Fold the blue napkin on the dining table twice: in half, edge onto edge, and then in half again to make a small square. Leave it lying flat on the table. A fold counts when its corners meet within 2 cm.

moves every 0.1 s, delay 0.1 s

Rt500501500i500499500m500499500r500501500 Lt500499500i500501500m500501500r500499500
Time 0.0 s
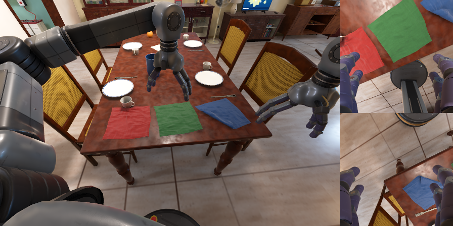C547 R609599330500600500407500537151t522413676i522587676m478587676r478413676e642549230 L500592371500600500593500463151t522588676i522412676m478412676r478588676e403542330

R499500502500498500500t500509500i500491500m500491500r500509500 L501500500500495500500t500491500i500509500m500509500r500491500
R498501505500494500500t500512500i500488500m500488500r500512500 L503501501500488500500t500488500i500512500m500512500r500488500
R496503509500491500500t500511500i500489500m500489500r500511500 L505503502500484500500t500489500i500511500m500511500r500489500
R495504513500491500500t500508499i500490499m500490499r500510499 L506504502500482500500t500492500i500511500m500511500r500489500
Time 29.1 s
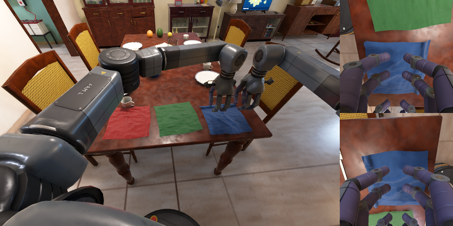C547 R598625383500600501509501400027t522477676i522523676m478523676r478477676e613559278 L563625380500600500492500600027t522523676i522477676m478477676r478523676e465553342

R507547504 L504547503
R505544503 L503544503
R502533501 L501534500
R500520500 L499520500
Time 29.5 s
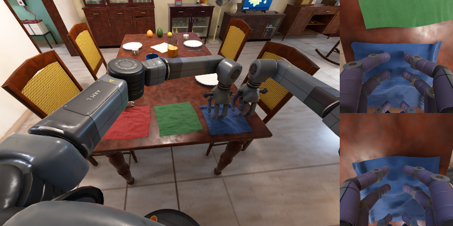C547 R601645384500600500510500400027t522477676i522523676m478523676r478477676e610566279 L564644381500600500491500600026t522523676i522477676m478477676r478523676e468561340

R499509500 L499509500
hold
hold
hold
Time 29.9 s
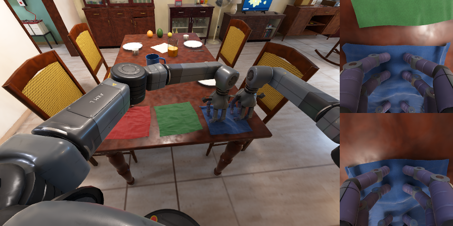C547 R601648385500600500509500400026t522477676i522523676m478523675r478478676e610567280 L564647382500600500491500600026t522523676i522478676m478478676r478522676e468562341

hold
Rt500505499i500496500m500497500r500504500 L500503500t500496500i500503500m500504500r500496500
Rm500496500 Li500504500r500495500
R500503500t500505500i500496500r500505500 Lt500496500m500505500
Rt500504500i500496500m500496500r500504500 Lt500496500i500504500m500504500r500496500
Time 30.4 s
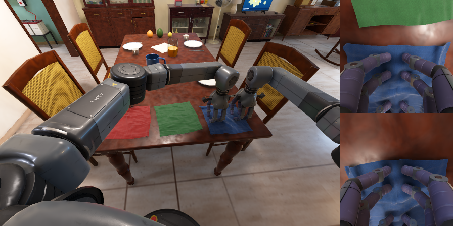C547 R601648385500600501509501400018t522482675i522519675m478519675r478481676e610567280 L565647382500600500491500600019t522519676i522481675m478481676r478518676e469562341

Rt500504501i500496501m500497501r500504501 L499504500t500496500i500504500m500504500r500496500
Rt500504500m500497500r500504500 Lt500496500m500504500r500496500
Rt500504500i500496500m500496500r500504500 Lt500496500i500503500m500504500r500496500
Rt500505500i500495500m500496500r500505500 Lt500496501i500503501m500504501r500496501
